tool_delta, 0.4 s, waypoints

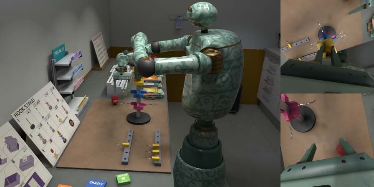R -122 617 1546, -2 90 -43, -100 0 5, 77. L -9 464 1379, -2 100 1, 62 0 79, 24. Base. Camera 1549, 0 38 92, 100 0 0

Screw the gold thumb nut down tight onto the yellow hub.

R500500500 L498500501500499523494 B500500500
